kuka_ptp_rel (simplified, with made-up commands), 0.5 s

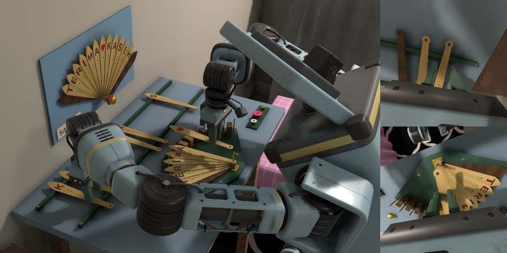R joints 143 16 -87 107 -73 92 -83, 425 -7 892, 0 0 -100, 9 100 0, 18. L joints 138 38 -98 69 99 -92 31, 645 297 843, 0 -1 -100, 0 100 -1, 30. Torso joints 248. Base. Camera 45 1042 1700, 33 -75 -57, -91 -42 3

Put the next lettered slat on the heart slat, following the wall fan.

R: PTP_REL {A1 -0.43, A2 -0.02, A3 -0.25, A4 2.76, A5 -0.41, A6 -1.00, A7 3.09}
R: GRIP(11.8)
L: PTP_REL {A1 -1.44, A2 0.25, A3 -0.07, A4 0.51, A5 -0.75, A6 1.34, A7 0.21}
